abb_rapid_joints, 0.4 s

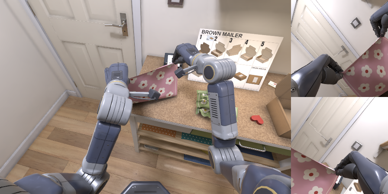R joints 19 36 -24 105 24 -65 -3, 611 -134 1046, 53 18 -83, 78 27 56, 0, tips 12 42 126, 22 49 125, 3 51 127, -12 45 120, -28 49 110. L joints -21 23 -16 124 -38 -86 26, 494 82 1048, 56 7 -82, -82 -10 -57, 0, tips 13 -44 124, 20 -53 126, 4 -52 126, -12 -47 122, -28 -49 109. Torso joints 558. Base. Head 0 51. Camera 109 -1 1414, 63 0 -78, 0 -100 0
T_ROB_R: MoveAbsJ [19.4,35.9,-23.6,104.6,23.9,-65.2,-3.3], vmax, fine, tool0;
T_ROB_R: g_MoveTo 0.0;
T_ROB_R: Set_thumb [11.9,42.1,125.5];
T_ROB_R: Set_index [21.5,49.2,125.3];
T_ROB_R: Set_middle [2.7,51.5,127.4];
T_ROB_R: Set_ring [-12.2,45.3,120.2];
T_ROB_R: Set_little [-27.7,49.0,109.6];
T_ROB_L: MoveAbsJ [-21.1,22.8,-15.5,124.4,-37.6,-85.9,26.1], vmax, fine, tool0;
T_ROB_L: g_MoveTo 0.0;
T_ROB_L: Set_thumb [13.4,-43.6,123.7];
T_ROB_L: Set_index [20.2,-52.9,126.2];
T_ROB_L: Set_middle [3.6,-52.2,126.0];
T_ROB_L: Set_ring [-12.5,-46.9,122.1];
T_ROB_L: Set_little [-27.8,-48.7,109.4];
Set_torso [558.4];
Set_base [0.0,0.0,0.0];
Set_head [0.0,51.1];

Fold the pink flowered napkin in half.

T_ROB_R: MoveAbsJ [15.3,46.6,-23.3,91.7,30.9,-63.8,-5.7], vmax, fine, tool0;
T_ROB_R: Set_thumb [16.6,64.5,117.9];
T_ROB_R: Set_index [20.0,37.5,119.9];
T_ROB_R: Set_middle [4.7,43.1,122.7];
T_ROB_R: Set_ring [-12.2,45.4,120.2];
T_ROB_L: MoveAbsJ [-26.3,31.0,-17.1,120.9,-46.4,-98.1,28.6], vmax, fine, tool0;
T_ROB_L: g_MoveTo 0.4;
T_ROB_L: Set_thumb [16.7,-60.1,117.0];
T_ROB_L: Set_index [19.6,-39.6,121.0];
T_ROB_L: Set_middle [3.9,-45.8,122.9];
T_ROB_L: Set_ring [-12.4,-47.6,122.0];
T_ROB_L: Set_little [-27.7,-48.7,109.4];
Set_base [0.1,0.0,0.0];
Set_head [0.0,50.9];
